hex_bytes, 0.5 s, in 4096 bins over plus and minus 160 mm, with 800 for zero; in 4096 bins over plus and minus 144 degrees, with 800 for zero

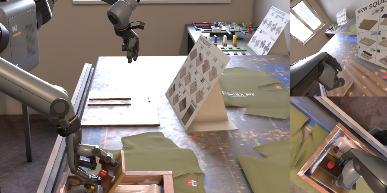R -99 563 1096, 89 46 0, -46 89 -1, 30, tips 16 21 124, 25 67 124, 6 67 123, -14 43 56. L -55 464 1880, -1 100 0, -26 0 -96, 21, tips 17 -28 124, 25 -65 125, 6 -65 125, -13 -40 67. Base. Camera 657, 0 32 95, 100 0 0

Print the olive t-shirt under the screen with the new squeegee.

8156F2A218038007FFD898118007F7800800800800800800800800800800800800800800800C7D800800800800800800800800800800800800800800800
